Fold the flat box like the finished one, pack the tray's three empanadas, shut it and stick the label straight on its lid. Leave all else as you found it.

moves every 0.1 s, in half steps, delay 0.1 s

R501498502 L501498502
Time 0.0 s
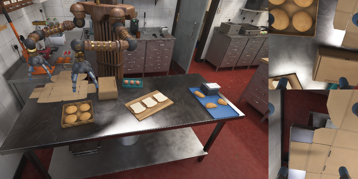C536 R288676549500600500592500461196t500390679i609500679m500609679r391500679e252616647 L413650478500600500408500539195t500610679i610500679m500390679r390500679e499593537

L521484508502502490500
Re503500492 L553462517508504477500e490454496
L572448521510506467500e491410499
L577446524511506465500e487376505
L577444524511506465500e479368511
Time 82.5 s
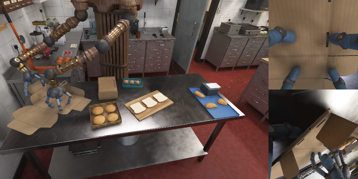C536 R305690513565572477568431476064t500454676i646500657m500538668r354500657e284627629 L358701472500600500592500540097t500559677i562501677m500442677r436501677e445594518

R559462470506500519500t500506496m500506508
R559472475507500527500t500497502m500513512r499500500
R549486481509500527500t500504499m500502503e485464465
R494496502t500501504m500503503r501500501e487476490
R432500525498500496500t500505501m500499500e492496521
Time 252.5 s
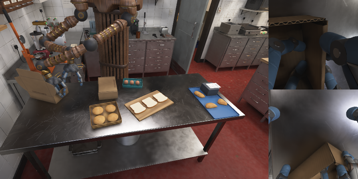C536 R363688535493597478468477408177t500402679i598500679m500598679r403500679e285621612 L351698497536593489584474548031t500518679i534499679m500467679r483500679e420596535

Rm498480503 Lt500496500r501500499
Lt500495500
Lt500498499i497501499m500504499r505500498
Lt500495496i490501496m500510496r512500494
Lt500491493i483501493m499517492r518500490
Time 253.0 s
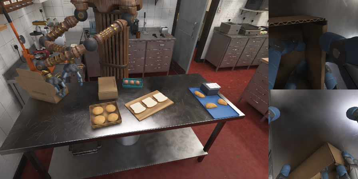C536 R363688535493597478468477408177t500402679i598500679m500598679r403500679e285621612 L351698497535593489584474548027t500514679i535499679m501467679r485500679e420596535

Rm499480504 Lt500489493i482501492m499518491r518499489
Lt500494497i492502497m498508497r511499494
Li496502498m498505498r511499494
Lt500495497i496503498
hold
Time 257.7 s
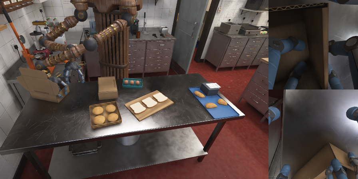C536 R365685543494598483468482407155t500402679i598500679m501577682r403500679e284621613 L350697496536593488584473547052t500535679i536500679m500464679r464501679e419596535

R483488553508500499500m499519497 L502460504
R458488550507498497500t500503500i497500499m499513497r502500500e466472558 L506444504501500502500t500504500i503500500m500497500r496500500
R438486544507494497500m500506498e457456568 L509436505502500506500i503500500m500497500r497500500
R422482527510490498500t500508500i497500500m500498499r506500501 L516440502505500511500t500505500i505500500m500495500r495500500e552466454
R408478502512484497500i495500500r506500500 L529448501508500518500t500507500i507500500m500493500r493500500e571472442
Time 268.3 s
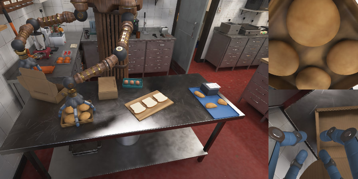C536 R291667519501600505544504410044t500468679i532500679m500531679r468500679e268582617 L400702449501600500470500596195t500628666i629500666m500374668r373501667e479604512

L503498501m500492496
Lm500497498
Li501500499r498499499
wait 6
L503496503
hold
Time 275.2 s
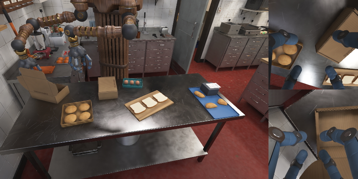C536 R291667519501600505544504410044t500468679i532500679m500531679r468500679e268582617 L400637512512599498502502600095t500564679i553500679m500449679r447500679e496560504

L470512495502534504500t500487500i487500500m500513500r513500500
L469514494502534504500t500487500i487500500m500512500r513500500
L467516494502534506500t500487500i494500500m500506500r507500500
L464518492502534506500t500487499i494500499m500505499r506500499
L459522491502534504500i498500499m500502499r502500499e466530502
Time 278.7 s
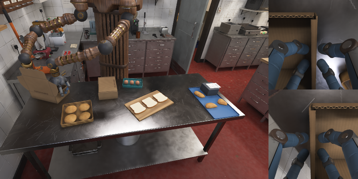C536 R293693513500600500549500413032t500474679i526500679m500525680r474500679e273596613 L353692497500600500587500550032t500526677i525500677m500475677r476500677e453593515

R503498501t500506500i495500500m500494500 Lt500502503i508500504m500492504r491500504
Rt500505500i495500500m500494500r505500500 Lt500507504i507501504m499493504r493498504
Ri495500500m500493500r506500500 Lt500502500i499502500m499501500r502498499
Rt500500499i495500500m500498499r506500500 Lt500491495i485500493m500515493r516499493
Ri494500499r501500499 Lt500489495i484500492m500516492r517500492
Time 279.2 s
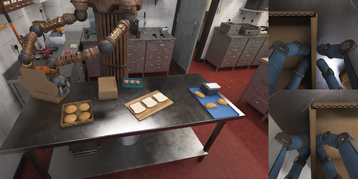C536 R293693513500600500549500413019t500480680i520500679m500519680r480500679e273596613 L353692497500600500587500550027t500524677i522500676m500478676r478500676e453593515

Rt500503498i497500498m499495497r504501498 Lt500493497i489500494m500511494r512499494
Rt500509496i491500495m499486494r511501494 Lt500497499i493502497m498506497r508497496
Rt500514494i484499491m499479490r519501490
Rt500515492i481499488m499477487r522501487 Li493503496m497507496
Ri482498489m497479487 Lt500496498i492503496r509497495
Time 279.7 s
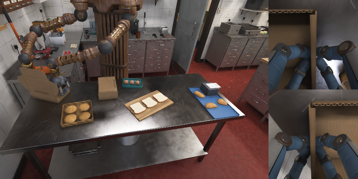C536 R293693513500600501549500413013t500482678i516501678m502515679r484498678e273596613 L353693496500600500587500550014t500518675i516499674m502485674r484502674e453593515

R503494501m496480488r518503489 L503496503i492503495
R504494500498500501500i483497490r518504489 Lt500495497m497508495r510496494
Li491503495
R503498501
hold
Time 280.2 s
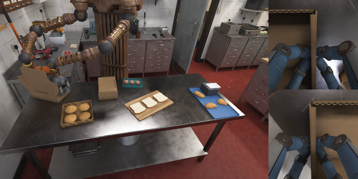C536 R293692513500600500550500413011t500483678i515501678m503514679r485498678e272596613 L353692497500600500587500550014t500518675i515499674m501485674r484502674e453593514

Ri483496489m495481488r518505489 Li491504495r510495494
R503496501
Lm496508496
R504494500
Rt500514492i483495490m494481488r518506489
Li491505495m496508495r511494494
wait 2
R503478503i483494490m493480488r518507490 L503478503
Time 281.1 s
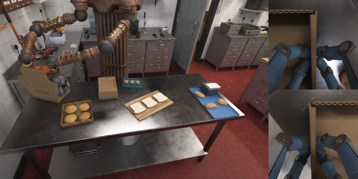C536 R293692513500600500550500413011t500483678i515501677m502514679r485498678e272596613 L353692497500600500587500550014t500518675i515499674m501485674r484502674e453593514

R503458503 L503458503
R505436507 L503436507
R507420510i483492490m491481488r516509490e488460503 L505422513i492506495r511493494e506462489
R505414513e488454503 L505414513m495507496e503454488
R505414513e490458502 L505414513t500495497m494507496r510492494e502458490
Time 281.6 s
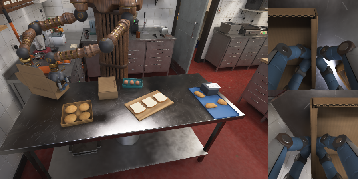C536 R293679514500600500550500413010t500484678i515502677m503513678r487496677e270589615 L354680498500600499587500550013t500518675i515499674m502485673r484502674e456587512

R505416511t501512493i483491489m490481488r515511490e492460501 L505416511e501460491
R507420510 L505422511e499464494
R505450507t501512493i483490489r515512491 L503450507
R503482503 L502482504
Rt501512493i483489489m489481488r514513491 Li492507495m493507496
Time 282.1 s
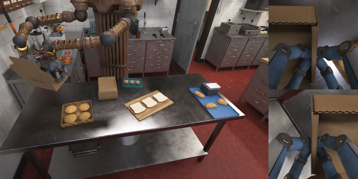C536 R294659517500600499550500413010t500484678i515502677m503513678r487496677e267579618 L354660500500600499587500550013t500518675i515499674m502485673r484502674e458577509

L503498501
Rt501515491i480488486m489478485r518514488 L503496503t500492495i489508493m493510494r513491491
R504494505493500503500t501517490i477488484m489475483r520514486 L504494505493500503500t500490495i487508492m493512493r516491490
R504490505484500504500t501517490i476488484m489474483r521515486 L504490505484500504500t500490494i486508491m493513492r517491489
R505488507483500505500t501517490 L505488507483500505500
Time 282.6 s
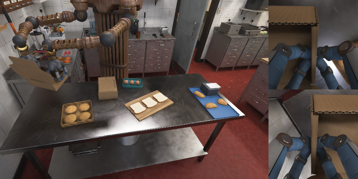C536 R294659517499600498550499413009t500484678i515502677m503513678r487496677e267579619 L354660500499600498587502549013t500518674i515499673m502486673r485502674e459576509

R505488507483500505500t501517490i476487484 L502488506483500505500
R503490503483500505500t501517490m488474482r521516486 L502490504483500505500m492513492
R503490503484500503500t501517489 L502490504484500504500e497482499
R505492502490500502500t502517489i476486483 L503494503490500502500e494488501
Rt502517489m487474482r521517485
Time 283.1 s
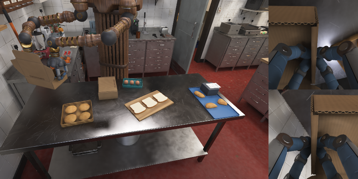C536 R294657517495598482550487414009t500484678i515502677m503513678r487497677e265581629 L354657500495598481587514548012t500518674i515499673m502486673r485502674e461572508

Rt502517490i476485483 Li486509491r517490489
Rt502517490
R503498503t502517490
Rt502517489 B499502500
Rt502517489m486474482 Li486510491m491513492r517489488 B496506500
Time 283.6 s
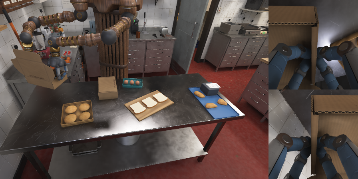C536 R294657517494598480550486415009t500484678i515502677m503513678r487497677e265581630 L354657500495598480587515548012t500518674i515499673m502486673r485502674e461572508

Rt502517489 B493511499
Rt502517489 B490516499
Rt502517489 B488521499
Rt502517489 B485525499
Rt502517489m485474481 Li487511491m490513492r517488488 B483528499
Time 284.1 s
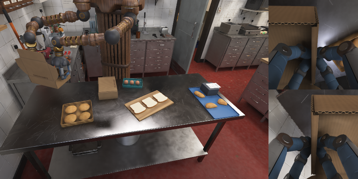C536 R302657520494598480550486414009t500484677i515502677m503513678r487497677e272581633 L362657503495598480587514548012t500518674i515499673m502486673r485502674e469572510

Rt502517489 B481532499
Rt502517489 B479536498
Rt502517489 B476539498
Rt502517489 B474542498
Rt502517489m484474481 B472546498
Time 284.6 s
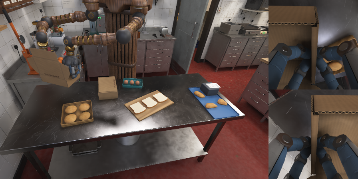C536 R322657526494598481549486414009t500484677i515502677m503513678r487497677e293581639 L382657509495598480587514547012t500518674i515499673m501486673r485502674e489572515

Rt503517489 Li487512491m489512492 B470550498
Rt503517489 B469552498
Rt503517489 B468554498
Rt503517489 B466556498
Rt503517489 Li487513492r518487488 B465558497
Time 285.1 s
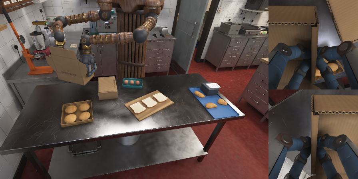C536 R353656536494598480549486414009t500484677i515502677m503513678r487497677e325581649 L412657518494598480587515546012t500518674i515499673m501486673r485502674e520572524

Rt503517489 B464559497
Rt503517489 B463560498
Rt503517489 B463561498
Rt503517489 B463562497
Rt503517489 B463562497
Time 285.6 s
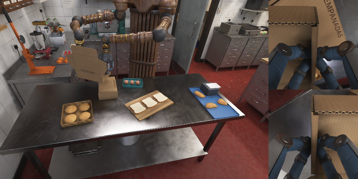C536 R389656547494598480548486413009t500484677i515502677m503513678r487497677e362581661 L448657529494598480588515546012t500518674i515499673m501486673r485502674e556572533

Rt503517489 B463562497
Rt503517489 Lt501490494i487514491m488512492r518486487 B463562497
Rt503517490 B463561497
Rt503517490 B464559498
Rt503517489 B465558498
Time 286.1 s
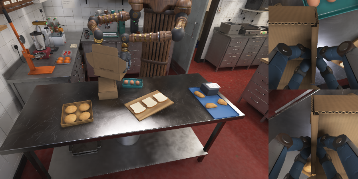C536 R427657559494598481547486413009t500484677i515502677m503513678r487497677e401581672 L486657540494598480588515545012t500518674i515499673m501485673r485501674e593572543

Rt503517489 B466556498
Rt503517489 B468554497
Rt503517489 B469552498
Rt503517489 B470549498
Rt504517489 B472546498
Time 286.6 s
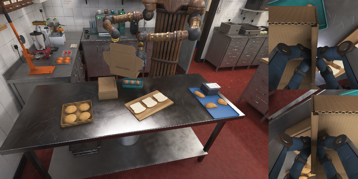C536 R461657568493598481546486412009t500484677i515502677m503513678r487497677e436581682 L520657549494598480589515544012t500518674i515499673m501485673r485501674e627572551

Rt504517489 B474543498
Rt504517489 Lt501490494i488514492m487512493 B476540498
Rt504517489 B478536498
Rt504517490r520517486 B481532499
Rt504517490 B483528499
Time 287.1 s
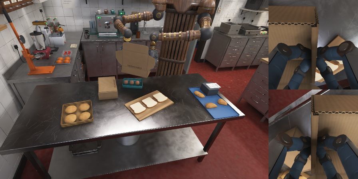C536 R487656576493598481545486412009t500484677i515502677m503513678r487497677e463581690 L546657556493598480589515543013t500517674i515499673m501485673r485501674e653572557

Rt504517489 B486524499
Rt504517489 B488520499
Rt504517489 B490515499
Rt504517489 B493511499
Rt504517489 B496507500
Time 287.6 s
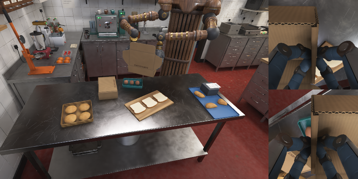C536 R501657579493598481545486412009t500484677i514502677m503513678r487497677e477581694 L560657559493598480589515543012t500518674i515499673m501485674r485501674e667572560

Rt504517489
Rt504517489
Rt504517489
Rt504517489
Rt504517489
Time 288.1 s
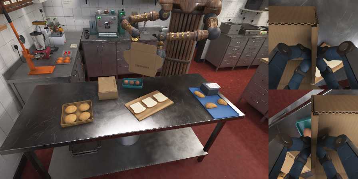C536 R502657580493598481545486412009t500484677i514502677m503513678r487497677e479581694 L561657560493598480589515543012t500518674i515499673m501485674r485501674e669572561

Rt504517489
Rt504517489 Lt501490494m486512492
Rt504517489
Rt504517490
Rt504517490
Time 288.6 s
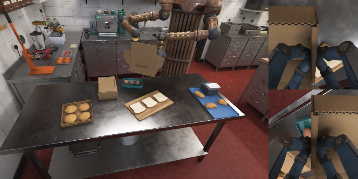C536 R503656580493598481545486412009t500484677i514502677m503513678r487497677e479581694 L561657560493598480589515543013t500518674i515499673m501485674r485501674e669572561

R512498502t504517489 L513498501
R549502497t504517489 L549502497
R583506491t504517489 L583508491e570502481
R599506488t504517489 L597508489e579502481
R597506489t504517489 L598508491500498500500e581502485
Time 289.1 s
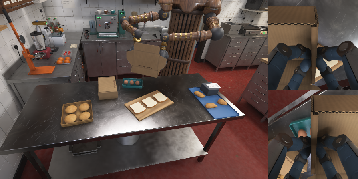C536 R511658579493598481545486412009t500484677i515502677m503513678r487497677e480583690 L570658559493598480589515543013t500517674i515499673m501485674r485501674e678572558

R594508490500498500500t504517489 L595510492e582502489
R592508491t504517490 L592510491e584504493
R594508490t504517490 L593510493e585504496
R596510490t504517489 L595510492e587502500
R596508490t504517489 L596508490e582500504
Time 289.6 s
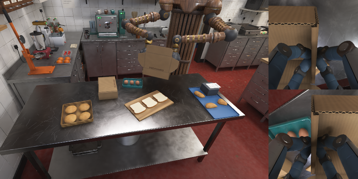C536 R538660576493598481546486412009t500484677i514502677m503513678r487497677e484587675 L597661556493598480589516543013t500517674i515499673m501485674r485501674e703572555

R596508490t504517489 L596510490e584500508
R594512490497500499500t504517489 L595514492499498498500e587498511
R590520492t504517489 L590520492e582506515
R579532492t504517490 L579534492e568516517
R564548492t504517490 L564548492e550524516
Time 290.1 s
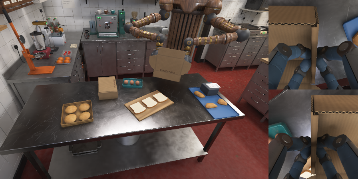C536 R563665572493598480546485412009t500484677i514502677m503513678r487497677e492592658 L623665553493598479589516544013t500518674i515499673m501485674r485501674e728572558

R543562493t504517490 L542560495e529532512
R524568496t504517489 L525568498e512536508
R515570500t504517489 L515572500e503542507
R512566502t504517489 L511566500e499542507
R507548501t504517489 L505548502e497528503
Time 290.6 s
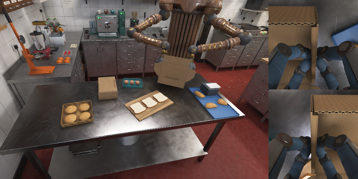C536 R575682570493598480546485412009t500484677i515502677m503513678r487497677e500603651 L634682551494598480589515544013t500518674i515499673m501485674r485501674e737581561

R503530501t504517489 L503530501e494516501
R501522502t504517490 L501522502
R501520502t504517490 L500520504
R501510502t504517489 L501512502
R501502502t504517489 L501510502500500500500
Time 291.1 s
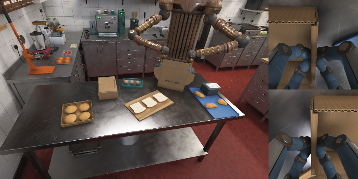C536 R575692570493598480546485412009t500484678i514501677m503513678r487496677e502608652 L634691551494598479589515544012t500517674i515499673m501485673r485501674e737586562

Rt504517489
Rt504517489
R500500500500500500500t504517489 L500500500500500500500t501490494r517486488
Rt504517489
Rt504517489
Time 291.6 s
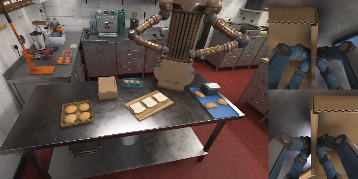C536 R575692570494598479546484413009t500484677i514502677m503513678r487496677e502608652 L634691551493597478589516544012t500517674i515499673m501485673r485501674e737586562

Rt504517489
R501498502t504517489 L501498502
Rt504517489
Rt504517489 Lt501490494r518486487
Rt504517489
Rt503516491i477490485m489475483r520511487 Lt501491494i489509493m492512493r517491489
Rt502507496i490496494m493489494r509507495 Lt500496498i495504498m496505498r508496496
Rt500499500i500499500m499500500r499500500 Lt500501500i500501500m499500500r499500500
Ri501500500m500501500 Li501500500m500499500
Rt500499500i501499500m499502500r498501500 Lt500501500i502501500m499498500r498499500
Rt500498500i502499500r498501500 Lt500502500i502501500m499497500r498499500
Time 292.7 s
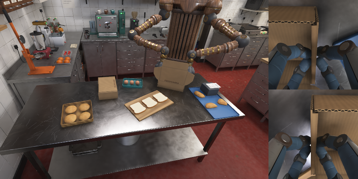C536 R575692570493598479546484413013t500482678i516502678m504515679r486495677e502608652 L634691551493597479589516544015t500519675i516498674m502484674r483503674e737586562

Rt500496499i504499499m499503499r496502500 Lt500504500i504501500m499495500r496498500
Rt500489500i512498500m498514499r486504501 Lt500509502i511501503m498489503r490498503
Rt500484500i517498500m497520499r480505501 Lt500512503i514501504m498488504r486497504
Rt500489501i512499502m497515501r484504501 Lt500507503i511501504m499490504r489498504
Rt500497501m498507501r493501501 Lt500503502r494499502
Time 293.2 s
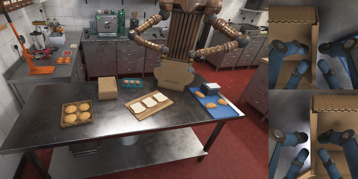C536 R575692570494598479546485413041t500469678i529500677m501529677r471499678e502608652 L634691551493597479589516544037t500530677i528499677m500473676r472500677e737586562

Ri501500501m499500501r500500501 Lm500497502
hold
hold
hold
Lr500500501
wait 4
R499500503 L499500503
R499502503
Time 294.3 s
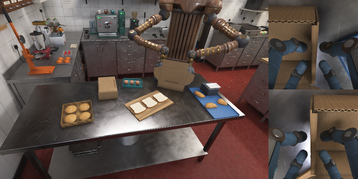C536 R575692570494598479546485413044t500468679i532500679m500532679r468500679e502608652 L634691551493597479589516544043t500531679i531500678m500469679r468500679e737586562

hold
R501498502501498502500
R501498502
R501498502500500500500 L501498502
R503480507 L502484506502500499500
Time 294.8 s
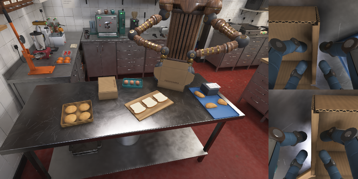C536 R575693570493598480547485413044t500468679i532500679m500532679r468500679e502608652 L634692551493597479589516544043t500531679i531500678m500469679r468500679e737587562

R505454513t500498500i501500500m500502500r499500500 L505464511t500502501i502500501m500499500r499500500
R505430517t500494500i505500500m500506500r494500500 L507440517t500506501i507500501m500494500r494500500
R504416520500498500500t500499500i501500500m500502500r498500500e486460493 L509418520t500501500i502500500m500499500r499500500e514452496
R497422519501488502500t500495500i505500500m500506500r494500500e480452498 L518422516502500499500t500505500i505500500m500494500r494500500e519448498
R486444519503476501500t500499500i502500500m500502500r498500500e478454509 L527438506504498498500t500502500i501500500m500499500r499500500e527458502
